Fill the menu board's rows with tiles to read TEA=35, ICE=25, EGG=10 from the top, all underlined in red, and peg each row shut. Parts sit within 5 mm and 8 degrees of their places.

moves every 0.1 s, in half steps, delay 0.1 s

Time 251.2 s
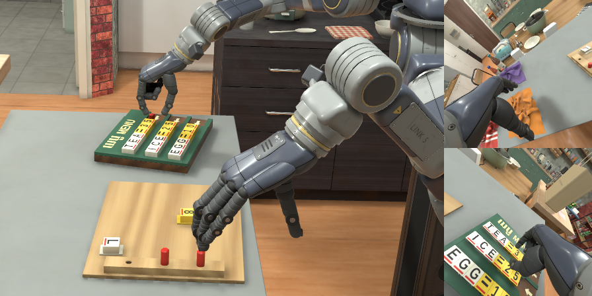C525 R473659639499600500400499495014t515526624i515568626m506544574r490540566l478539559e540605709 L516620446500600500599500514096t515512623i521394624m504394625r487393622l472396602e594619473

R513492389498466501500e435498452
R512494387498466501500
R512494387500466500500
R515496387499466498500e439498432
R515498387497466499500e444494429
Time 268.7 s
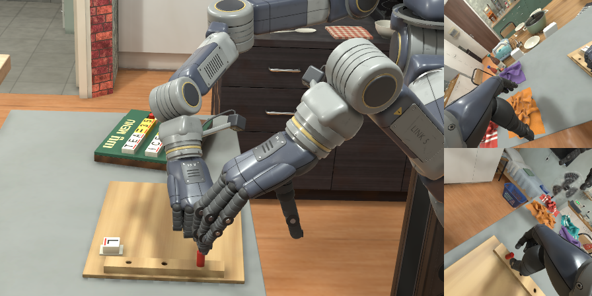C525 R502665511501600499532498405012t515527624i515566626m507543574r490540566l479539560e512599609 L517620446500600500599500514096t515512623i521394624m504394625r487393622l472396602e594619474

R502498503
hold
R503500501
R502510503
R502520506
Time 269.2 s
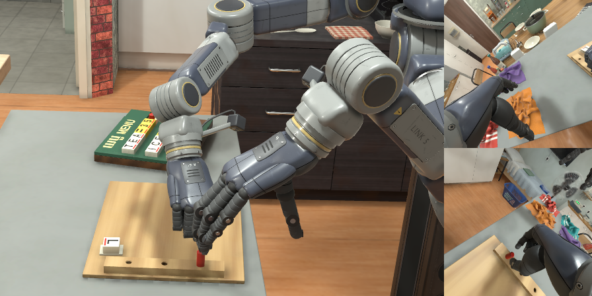C525 R502665511501600499532498405012t515527624i515566626m507543574r490540566l479539560e512599609 L517620446500600500599500514096t515512623i521394624m504394625r487393622l472396602e594619474

R501522504
R502518503t500504500i500495500
R502512503t500505500
R501504502i500494500
Rt500504500i500494500
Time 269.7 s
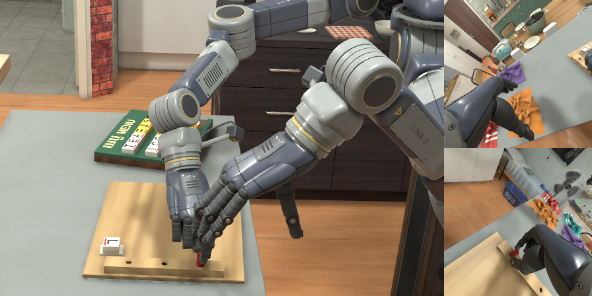C525 R502670512501600499532498405006t515531624i515562626m507544574r490540566l479539560e513603608 L517620446500600500599500514096t515512623i521394624m504394625r487393622l472396602e594619474

Rt500504500i501494500
Rt500504500i501494500
R502498503501500502500t501502499i501495498
Rt501506498i501491497m500500498r500500498l500500498
Rt501511496i502488495m500500497r500500497l501500497
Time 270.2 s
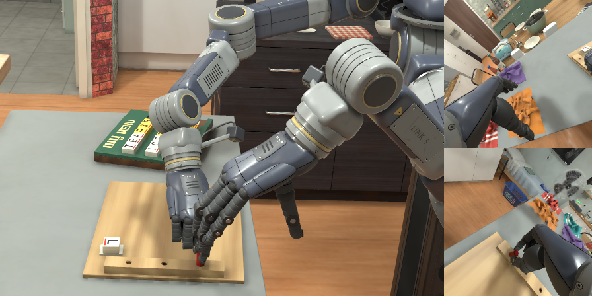C525 R502670512501600499532499405003t515533625i516558626m507544574r490540566l479539560e513603608 L517620446500600500599500514096t515512623i521394624m504394625r487393622l472396602e594619474

R502496503t501512496m500500497
R502478503t501513496i502488496m500500497r500500497l501501497
R502458506t501512497m500500497r500500497
R501444516500496500500m500500497l500500498e486466519
R502438532500494500500m500500497r500500497l500500498e478464531
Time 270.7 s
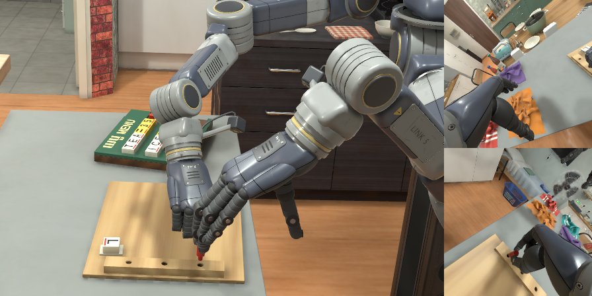C525 R502664512500600499533499406001t515534624i516557626m507544569r490540561l479540555e512600609 L517620446500600500599500514096t515512623i521394624m504394625r487393622l472396602e594619474

R501452559499488498500e471474555
R498474585499482498500m500500497r500501497l500501498e470488575
R495486606500478500500e472494592
R496486618500476500500m500500497l500501498e476498595
R497488624502476499500m500500497r499501498e484502596
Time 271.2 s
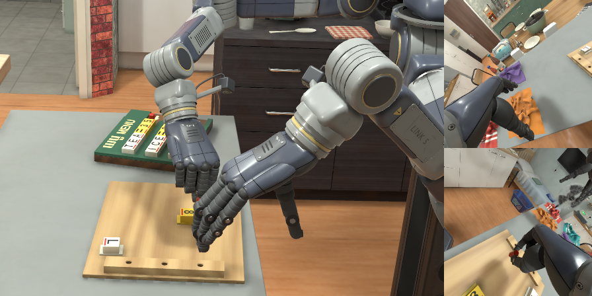C525 R500655534500600498547498412001t515534624i516557626m507544566r490541558l479540553e504594628 L516620446500600500599500514096t515512623i521394624m504394625r487393622l472396602e594619474

R497490624502474499500e493504595
R497492624500474500500e499502589
R496492622499474498500m500501499r500502499l500501499e507504591
R496494622501474497500e513504585
R497498624502474499500e518504582
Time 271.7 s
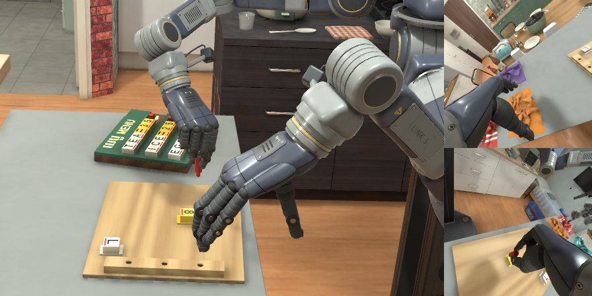C525 R499652567501600498566498425002t515534624i516557626m507545563r490543556l478542551e502594655 L517620446500600500599500514096t515512623i521394624m504394625r487393622l472396602e594619474

R497498624502474499500e521502575
R496500622502474499500e523502568
R495502623502474499500e529498570
R495502623500474500500e530496564
R495504623500474500500e530496557
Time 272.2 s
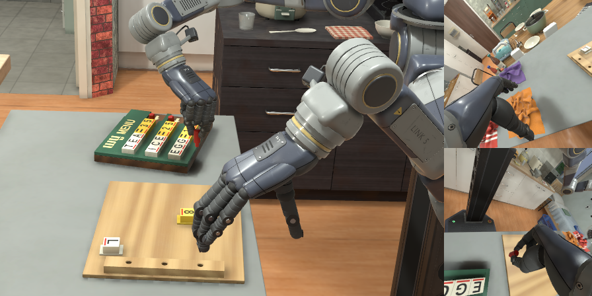C525 R497653601501600499582498443002t515534624i516557626m507545562r490543556l478542551e509594678 L517620446500600500599500514096t515512623i521394624m504394625r487393622l472396602e594619474

R495506623502474499500e531496551
R495506623502474499500e535498549
R495508623502474499500e534494545
R496512622502476499500e535490542
R495514620500476500500e534496537
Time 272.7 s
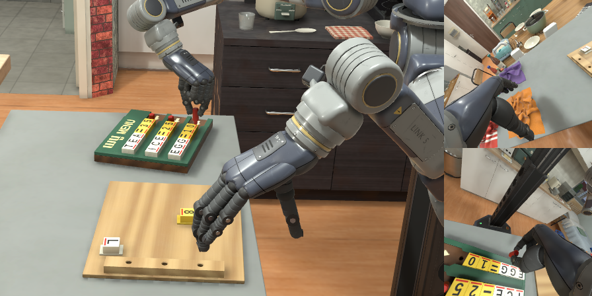C525 R496654635502600499594498465002t515534624i516557626m507545562r490543556l478542551e519593694 L517620446500600500599500514096t515512623i521394624m504394625r487393622l472396602e594619474

R495518606500478500500t503512497e524498525
R497526583502482499500e514490515
R497532554502488499500e502486503
R498534530e495496496
R500528512501498502500
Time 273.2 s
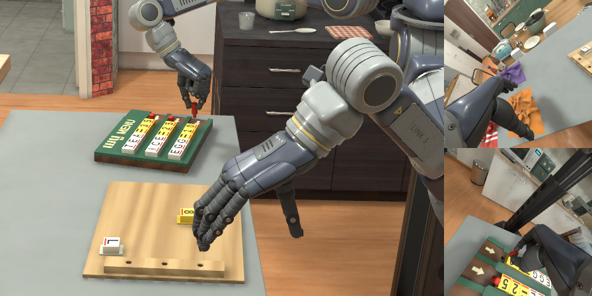C525 R494662657502600499598498480002t516534625i516558626m507545562r490543556l478542551e525590701 L517620446500600500599500514096t515512623i521394624m504394625r487393622l472396602e594619473

R502520503501498502500
R503512501
hold
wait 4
R502500499t501512496
hold
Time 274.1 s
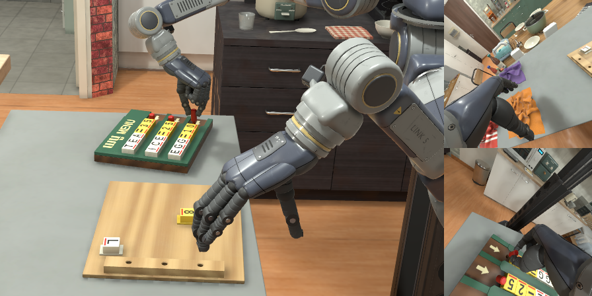C525 R494665658502600500598498481002t516534625i516558626m507545562r490543556l478542551e525592700 L517620446500600500599500514096t515512623i521394624m504394625r487393622l472396602e594619474

hold
hold
R503504501
R502510499
R500514500
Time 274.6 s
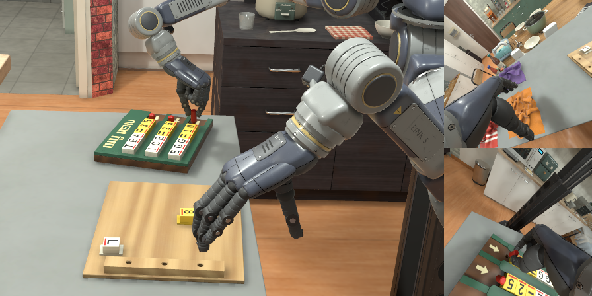C525 R494666657502600500598498481002t515534624i516558626m507545562r490543556l478542551e525592700 L517620446500600500599500514096t515512623i521394624m504394625r487393622l472396602e594619474

R501512502
R502510503
R501510502
R503508501
R503508501
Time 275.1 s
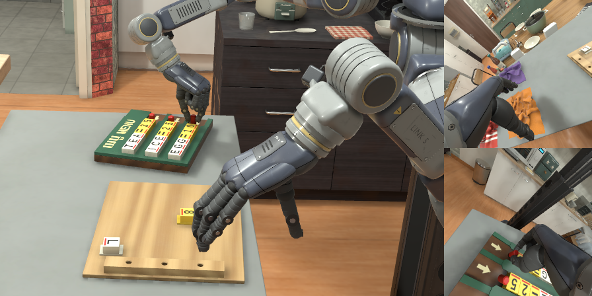C525 R494669657502600500598498481002t515534624i516558626m507545562r490543556l478542551e524594699 L517620446500600500599500514096t515512623i521394624m504394625r487393622l472396602e594619474

R501508502
R501508502
R501506502
hold
hold
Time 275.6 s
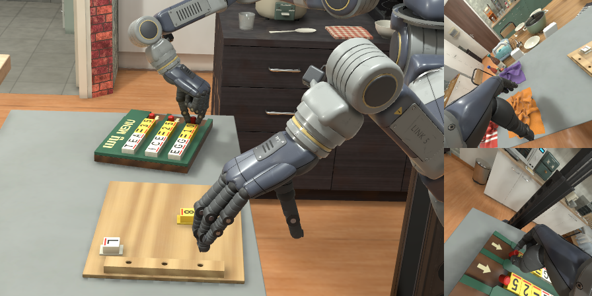C525 R494670657502600500598498481002t515534624i516558626m507545562r490543556l478542551e524595699 L517620446500600500599500514096t515512623i521394624m504394625r487393622l472396602e594619474

R503502501t501508497i502491497
R503498501t500503499i500497499
R501490502t500499500i500501500
R501482502t500498500i499502500
R498476501t500497500i500503500e497486499
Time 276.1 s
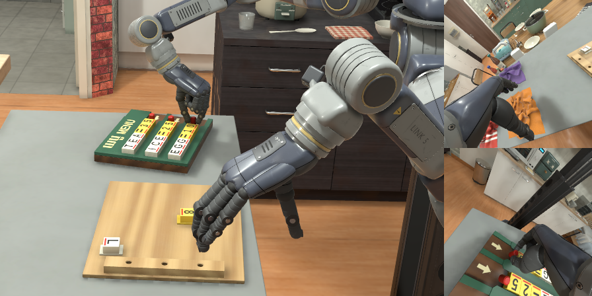C525 R494670657502600500598498481003t515533624i516559626m507545562r490543556l478542551e524595699 L516620446500600500599500514096t515512623i521394624m504394625r487393622l472396602e594619474

R496476501t500496500i499504500e491484494
R497486499i499506499m500499505r500498504l500498504
Rm500499504l500499503
Rt500505500i501493500m499499511r500498510l501498508
R501498502i500496500
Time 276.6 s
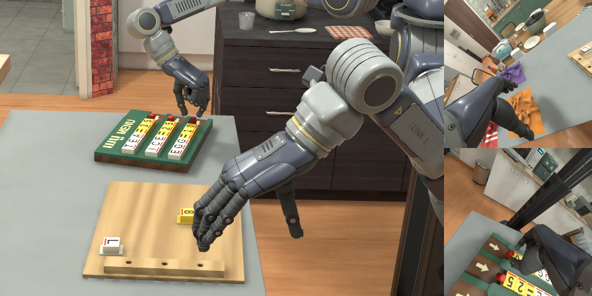C525 R493665657502600500598498481010t515529624i515565625m507544566r490541559l478540553e524592699 L517620446500600500599500514096t515512623i521394624m504394625r487393622l472396602e594619474

Rt500505500i501494500l501499505
Rt500504500i501493500
Rt500504500i501495500
Rt500504500i501493499
Rt500504500i501495499
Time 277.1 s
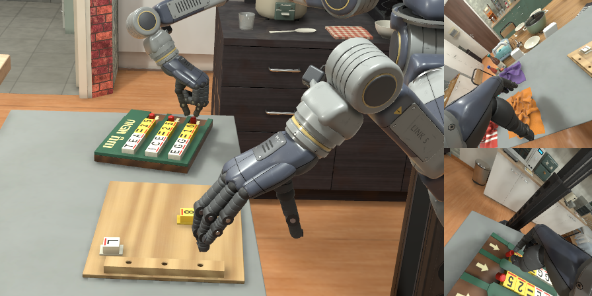C525 R493665657502600500598498481000t515536624i516556626m506544574r490541566l479539560e524592699 L517620446500600500599500514096t515512623i521394624m504394625r487393622l472396602e594619474

Rt500504500
Rt500505500i500498500
R503502501t500502499
R503506501t501507498i501492498m500500498r500500498l500500499
R501512502t500506498m500500497r500500497l500500497
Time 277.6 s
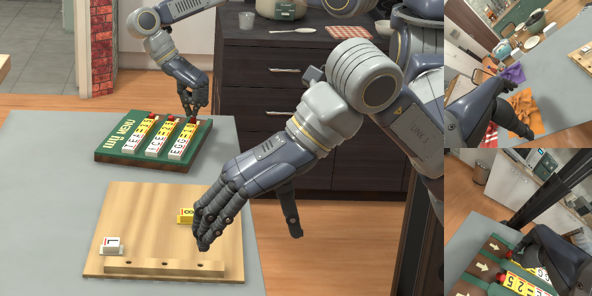C525 R493665657502600500598498481000t515540625i517553626m506544574r490541566l479539560e524592699 L517620446500600500599500514096t515512623i521394624m504394625r487393622l472396602e594619474

R501516502i501494498m500500497r500500497
R501522502t500506498m500500497r500500497l501500497
R499526503m500500497r500500497l500501498
R498524504t501508498i501494498
R495522503t501508497i501491497r500501498l500501499
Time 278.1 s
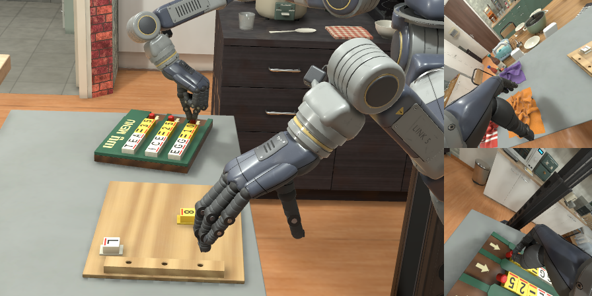C525 R494668657502600500598498481000t515540624i517551626m506544570r490541562l479539556e524594699 L517620446500600500599500514096t515512623i521394624m504394625r487393622l472396602e594619474

Rt501510497i501490497m500500498l500500499
Ri502489496m500500497r500501498l500501498
R495518503t501511496i502488495r500501497
R497508502t502512496m500500497l501501498
R498494504t502511496i502487495l500500499e502490503
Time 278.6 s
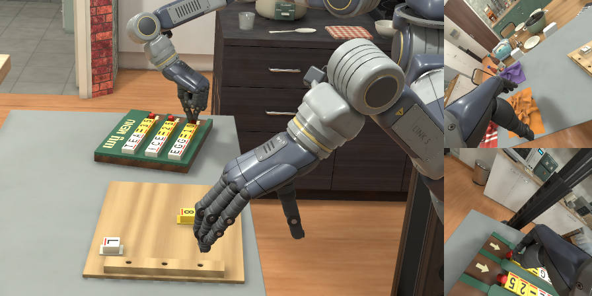C525 R494668657503600500598497481000t514541624i517551626m506544566r490542559l478541553e523594699 L517620446500600500599500514096t515512623i521394624m504394625r487393622l472396602e594619474

R497482502t501505498i501493498m500500501r500499501l501500500e502484503
R499470506t501500499i500499499m500500506r500500503l500500503e502484503
R505454518t501488500i499512500m500500509r500499504l500499504e509472511
R507440536t500497500i499507500m500500507l500499503e518464520
R506438553t500491500i498514500m500500504r500500502l500499502e523460521
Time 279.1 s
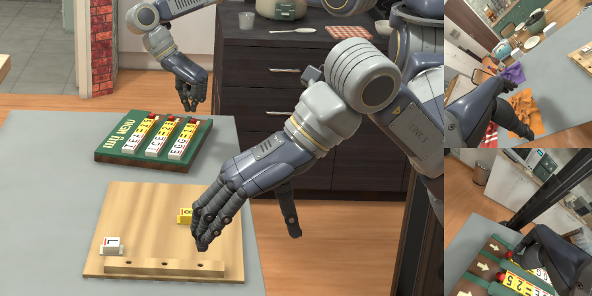C525 R493661659502600500598498481000t515538624i516553626m506543570r490542560l478541555e525590700 L516620446500600500599500514096t515512623i521394624m504394625r487393622l472396602e594619474

R505444566t500498501i500503500r500500502l500500502e523444516
R505460562t500490500i499510500e519450511
R506476549t500485500i500514500r500500502l500500502
R503488527r500500502
R502496511
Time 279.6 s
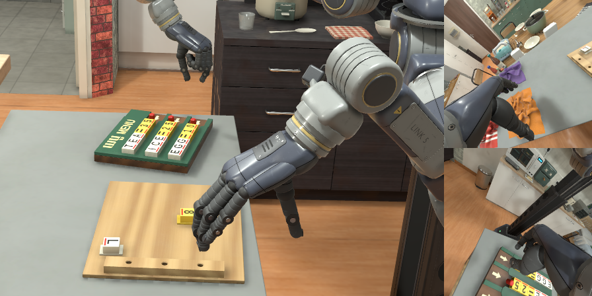C525 R494649674502600499598498481015t515526624i515568626m506544574r490541564l478540558e532578705 L517620446500600500599500514096t515512623i521394624m504394625r487393622l472396602e594619474

Rr500499501l501499501
Rr500499501
R502500499
hold
hold
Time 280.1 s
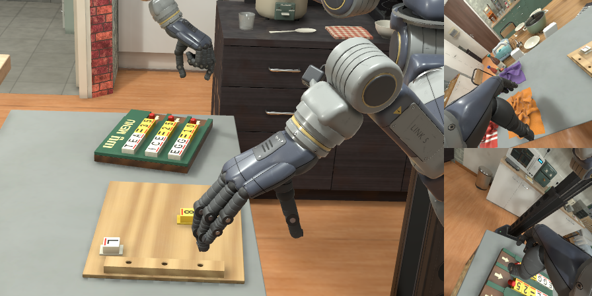C525 R494648675502600500598498481028t515517624i515576626m506544574r490540566l479539560e532578706 L517620446500600500599500514096t515512623i521394624m504394625r487393622l472396602e594619474

R502500499
hold
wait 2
Rt501505500i500494499
hold
Rt500505500i500495500
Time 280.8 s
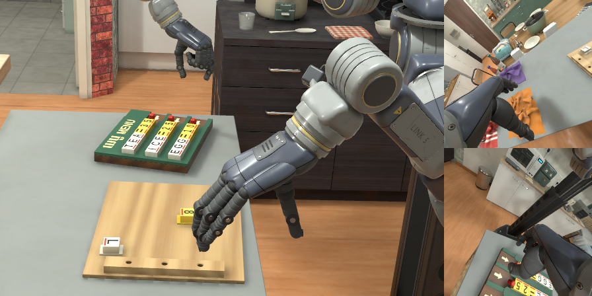C525 R494648675502600500598498481024t515519624i515573625m506543574r490540566l479539560e532578706 L517620446500600500599500514096t515512623i521394624m504394625r487393622l472396602e594619474

Rt500504500i500496500
Rt500504500i500496500
Rt500504500
Ri500497499
Ri499499500
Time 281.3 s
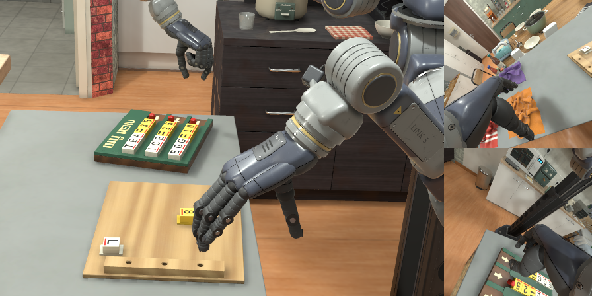C525 R494648675502600500598498481015t515525624i516568625m506543574r490540566l479539560e532578706 L517620446500600500599500514096t515512623i521394624m504394625r487393622l472396602e594619474

Rt500503500i500497500
Rt500501500i500500501
R497500495
R488500486t500499500
R476500470
R461500451
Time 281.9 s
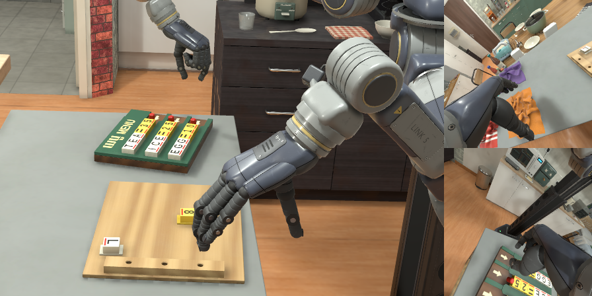C525 R492648672502600500598498481013t515527624i516567626m506543574r490540566l479539560e530579704 L517620446500600500599500514096t515512623i521394624m504394625r487393622l472396602e594619474

R457508445e448510453
R461524451500502500500
R474542467
R487558484
R498560497
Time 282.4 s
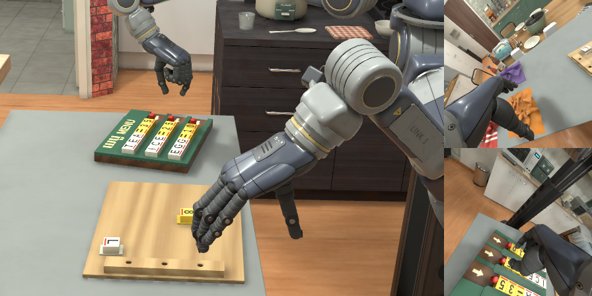C525 R482655660502600500598498480013t515526624i516567626m506543574r490540566l479539560e519584694 L516620446500600500599500514096t515512623i521394624m504394625r487393622l472396602e594619474

R501550502e491526489
R501530502e496512493
R503512501e498502497
Re499500498
hold
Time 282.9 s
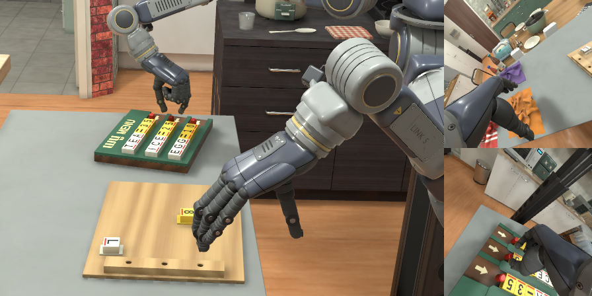C525 R481665660502600500598498480013t515526624i516567626m506543574r490540566l479539560e517590692 L516620446500600500599500514096t515512623i521394624m504394625r487393622l472396602e594619474

hold
R501498502
hold
R498506501
R498512501
R500518500
R501522502
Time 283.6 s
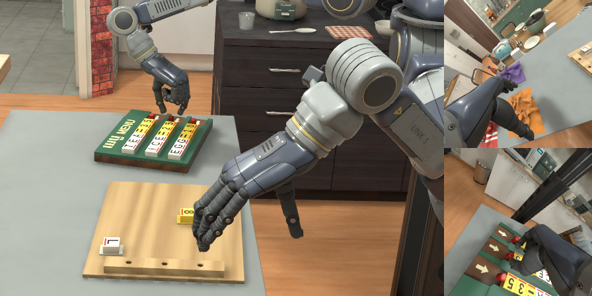C525 R481666660502600500598498480013t515526624i516567626m506543574r490540566l479539560e517591691 L517620446500600500599500514096t515512623i521394624m504394625r487393622l472396602e594619474

R501520502
R501516502t500504500i500495500
R503510501t500505500i500494500
R503506501t500505500i500494500
Rt499504500i500493500
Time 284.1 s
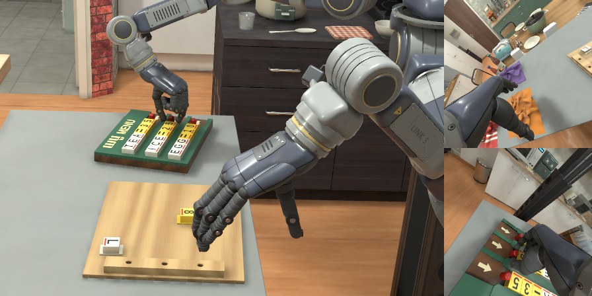C525 R481671660502600500598498480009t515529624i516564626m506543574r490540566l479539560e516594691 L516620446500600500599500514096t515512623i521394624m504394625r487393622l472396602e594619474

Rt499504500i500493500
Rt500504500i501493500
Rt500501500i500496499
Rt501505498i502492497m500500499r500500499l500500499
Rt501510497i502488496m500500497r500500497l500500497
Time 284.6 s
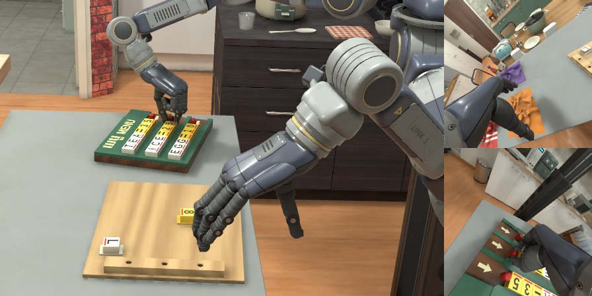C525 R481671660502600500598498480003t515533625i516558627m506543574r490540566l479539560e516594690 L517620446500600500599500514096t515512623i521394624m504394625r487393622l472396602e594619474

Rt501512496i502486495l501500497
Rm500500497r500500497
R502498503m500500497r500500497l501501497
R504498502m500500497
Rm500500497r500500497l500500498
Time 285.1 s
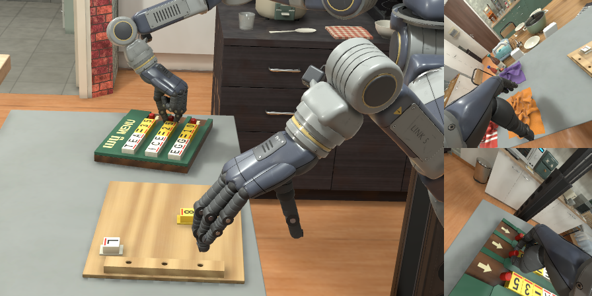C525 R481671660502600500598498480001t515534624i516557626m506544570r490540562l479539556e516594691 L517620446500600500599500514096t515512623i521394624m504394625r487393622l472396602e594619474

Rm500500497r500500497l500500498
R504500502
Rm500500497r499501498l500501498
hold
Rm500500497
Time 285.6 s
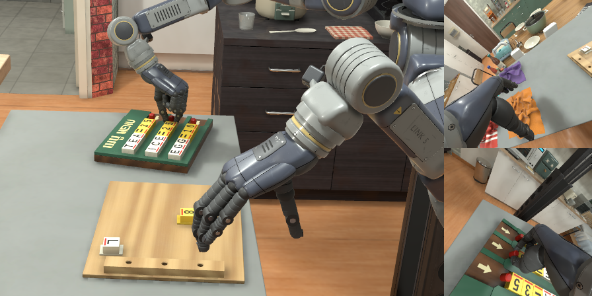C525 R481671660502600500598498480002t515533624i516557626m506544566r490540558l479540553e517594691 L517620446500600500599500514096t515512623i521394624m504394625r487393622l472396602e594619474

Rm500501498r500501499l500501499
hold
hold
Rm500500499r500501499
hold
R502500503
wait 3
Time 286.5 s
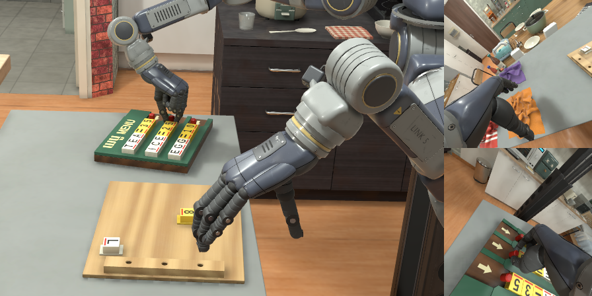C525 R481671660502600500598498480002t515533624i516557626m506545563r490542556l478541551e517594691 L517620446500600500599500514096t515512623i521394624m504394625r487393622l472396602e594619474

R504502502
R506502501
R506502501
R506502501
hold
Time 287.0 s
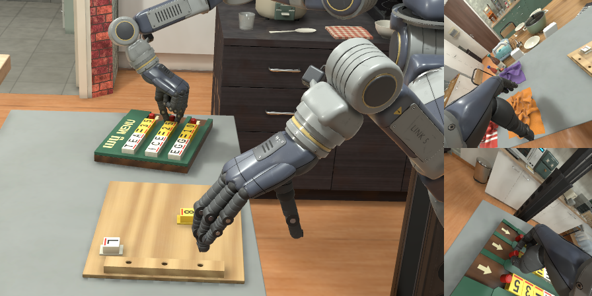C525 R482672660502600500598498480002t515533624i516557626m506545563r490542556l478541551e517594691 L517620446500600500599500514096t515512623i521394624m504394625r487393622l472396602e594619474

hold
Rt502509498i501491497r500501500
R501498502t501503499i501497499
R501490502t500499500i500501500r500499500
R501480502t500498500i500502500r500499500
R497472499t500497500i499503500e495482496
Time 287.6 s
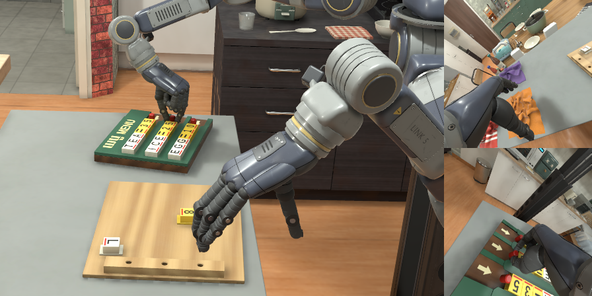C525 R482670660502600500598498480004t514532624i516558626m506545563r490542556l478541551e517594692 L516620446500600500599500514096t515512623i521394624m504394625r487393622l472396602e594619474

R492474498t500496500i499504500e492484491
R494484499i499507499m500499505r500500503l500499501e492490491
Rt501499500m500499504r500499504l500498505e498500497
Ri500503499m500499508r500499507l500499504
Rt501505500i501495500m500500508r500499507l501499507
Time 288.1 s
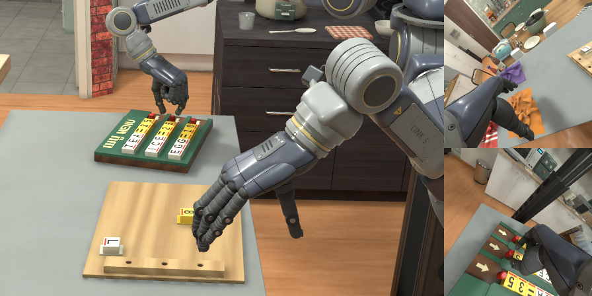C525 R480666660502600500598498480011t515528624i515565625m506544566r490541560l478540554e517591691 L516620446500600500599500514096t515512623i521394624m504394625r487393622l472396602e594619474

R501498502t500505500i500496500
Rt500505500i500496500
Rt500504500i500495500
Rt500504500
Rt500504500i501495500
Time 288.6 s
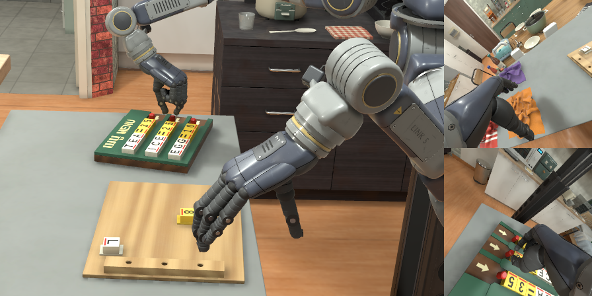C525 R480666660502600500598498480002t515535624i516559626m506544574r490540566l479539560e517591691 L517620446500600500599500514096t515512623i521394624m504394625r487393622l472396602e594619474

Rt500504500i501495500
Rt500504500i501495500
Rt500504500i501495500
Rt499504500i500496500
Rt500504499i500495499
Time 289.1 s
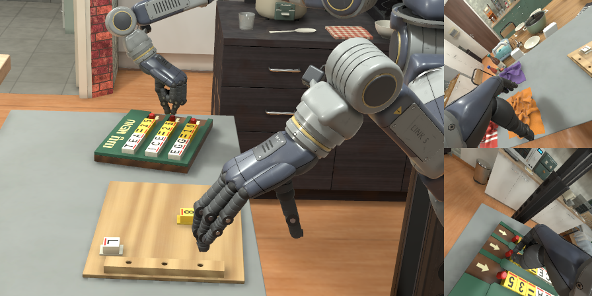C525 R480666660502600500598498480000t515540625i517553626m506544574r490540566l479539560e517591691 L517620446500600500599500514096t515512623i521394624m504394625r487393622l472396602e594619474

R503502501t500509497i501490497m500500498r500500498l500500498
R503506501t501505498i501494498m500500497r500500497l500500497
R503510501m500500497
R501510502i501495498m500500497r500500497l500500498
R501512502m500500497r500501498l500501498
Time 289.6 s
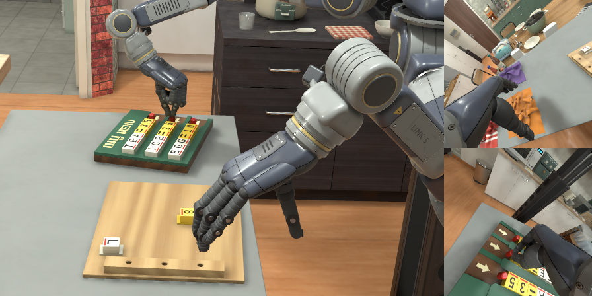C525 R481667660502600500598498480000t515540624i517551626m506544571r490540563l479539557e517592691 L517620446500600500599500514096t515512623i521394624m504394625r487393622l472396602e594619474

R499514503
hold
hold
Ri501495499
hold
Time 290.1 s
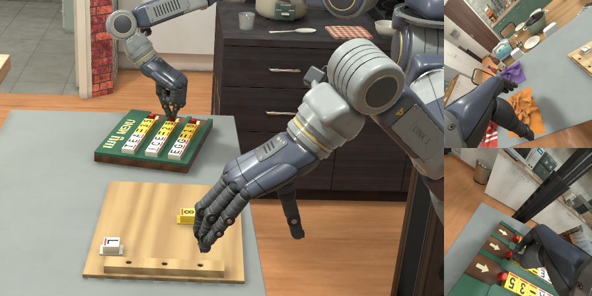C525 R481667659503600500598497481000t515541624i517552626m506544568r491541561l478540555e516592690 L517620446500600500599500514096t515512623i521394624m504394625r487393622l472396602e594619474

hold
Rt500504499
Rr499500499
R499504503
R499494503
R501478504t500499499i500500499m500500501r500500501l501500501
R502462506t500498500i500502500m500500504r500500502l501499503e504476507
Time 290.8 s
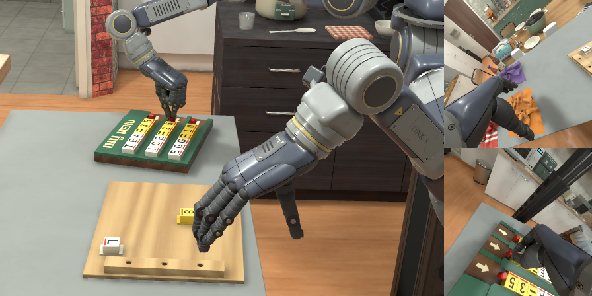C525 R480667659502600500598498480000t515541624i517552626m506544568r490541560l478540555e516592691 L516620446500600500599500514096t515512623i521394624m504394625r487393622l472396602e594619474

R505446518t500488500i498514501m500500506l500499504e508466512
R506438534t500495500i499506500r500500502l500499503e513464516
R505438554t500489500i498511500r500500502e518466520
R505444566t500498500i499502499r500500502e520466520
R505460562t500490500i499510500r500500502
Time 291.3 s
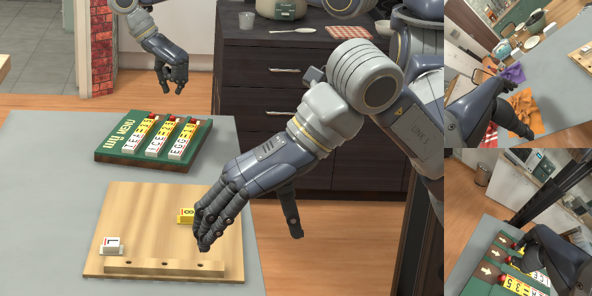C525 R481653667502600500598498480005t515532624i516561626m506544574r490541563l478539559e520583695 L517620446500600500599500514096t515512623i521394624m504394625r487393622l472396602e594619473

R506476549t500487500i500513500
R504488528
Ri500507500r500499501
hold
hold
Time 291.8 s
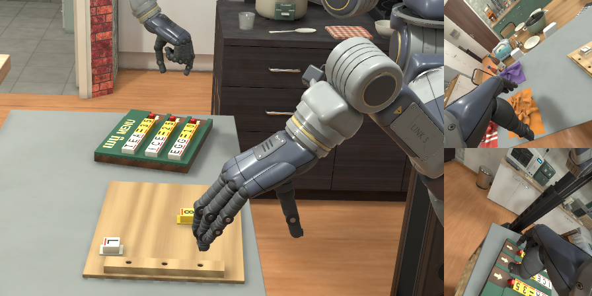C525 R481647678502600500598498480027t515518624i515576626m506544574r490541565l479539559e524580699 L517620446500600500599500514096t515512623i521394624m504394625r487393622l472396602e594619474

hold
hold
hold
hold
hold
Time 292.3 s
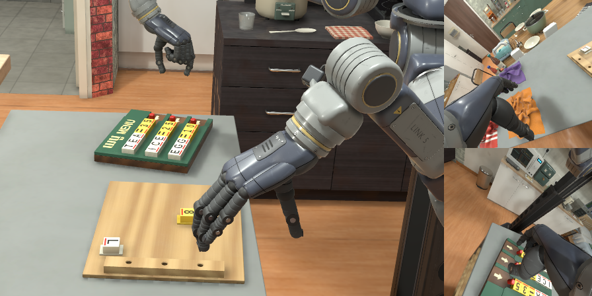C525 R481647677502600500598498480028t514517624i515577626m506544574r490540566l479539559e523580698 L517620446500600500599500514096t515512623i521394624m504394625r487393622l472396602e594619474

hold
hold
hold
hold
hold
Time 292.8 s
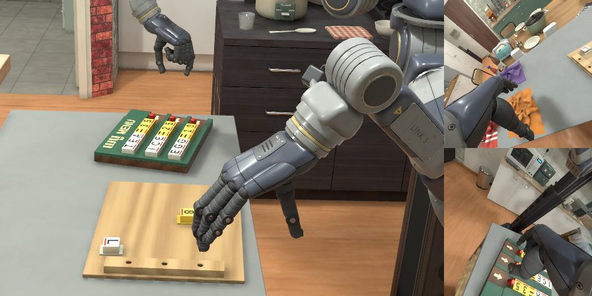C525 R481647677502600500598498480028t514517624i515577626m506544574r490540566l479539559e523580698 L517620446500600500599500514096t515512623i521394624m504394625r487393622l472396602e594619474

done
